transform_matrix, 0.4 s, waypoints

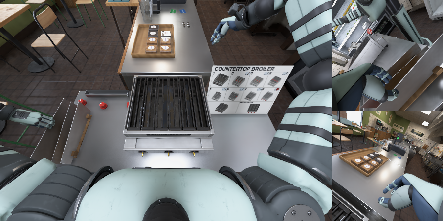R 640 -210 1110, 0 42 -91, 100 0 1, 5, tips 13 27 104, 13 51 105, 5 37 62, -8 34 55. L 319 587 878, 0 0 -100, 0 100 0, 27, tips 12 -20 105, 18 -60 106, 4 -59 105, -10 -59 102. Base. Head 0 60. Camera 121 2 1388, 49 0 -87, 0 -100 0
right matrix: -0.008 1.000 0.005 0.640 0.908 0.005 0.418 -0.210 0.418 0.008 -0.908 1.110; gripper: 0.005; thumb: 0.013 0.027 0.104; index: 0.013 0.051 0.105; middle: 0.005 0.037 0.062; ring: -0.008 0.034 0.055
left matrix: -1.000 -0.004 -0.004 0.319 -0.004 1.000 0.000 0.587 0.004 0.000 -1.000 0.878; gripper: 0.027; thumb: 0.012 -0.020 0.105; index: 0.018 -0.060 0.106; middle: 0.004 -0.059 0.105; ring: -0.010 -0.059 0.102
base: 0.000 0.000 0.000
head: 0.002 1.051

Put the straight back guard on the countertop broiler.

right matrix: -0.007 1.000 0.004 0.640 0.908 0.005 0.418 -0.210 0.418 0.007 -0.908 1.110
left matrix: -1.000 0.005 0.004 0.320 0.005 1.000 -0.001 0.586 -0.004 -0.001 -1.000 0.865; gripper: 0.022; thumb: 0.012 -0.021 0.105; index: 0.018 -0.057 0.106; middle: 0.004 -0.056 0.105; ring: -0.010 -0.057 0.102
